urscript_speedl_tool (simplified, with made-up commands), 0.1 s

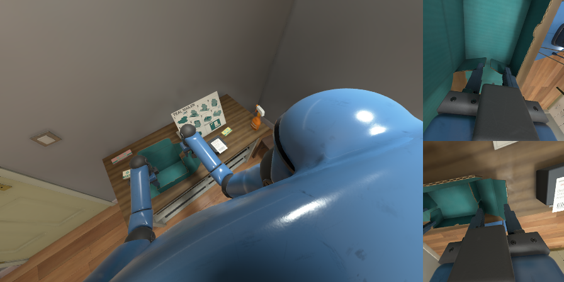R -130 761 413, -8 100 4, 85 4 53, 46. L -335 832 263, 3 100 -5, 53 -6 -84, 46. Base. Camera 908, 0 84 55, 100 0 0

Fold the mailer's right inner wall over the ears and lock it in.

right: speedl(in_tool([0.060, 0.196, 0.024, 0.50, 0.23, 0.07]), a=5)
right: rq_move(131)
left: speedl(in_tool([0.000, 0.000, 0.000, 0.00, 0.00, 0.00]), a=5)
left: rq_move(130)
set_base([0.000, 0.000, 0.00])
